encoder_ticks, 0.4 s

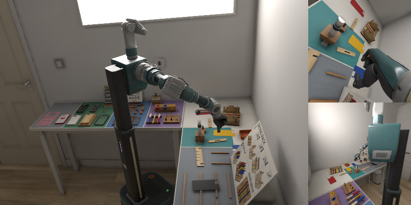R joints 62 109 -101 107 -78 24 126, 298 -518 134, -2 -31 -95, 81 55 -19, 30, tips 16 16 107, 16 78 107, 6 43 74, -10 41 66, -22 39 59. Torso joints 804. Base. Camera -796 -1478 1115, 49 74 -46, 80 -59 -11
2752,3292,902,3267,1164,2322,3480,30,16,16,107,16,78,107,6,43,74,-10,41,66,-22,39,59,804,0,0,2048

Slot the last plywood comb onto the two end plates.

2695,3333,851,3308,1103,2138,3668,30,15,16,107,16,78,107,6,43,73,-10,41,66,-21,39,60,806,0,0,2048
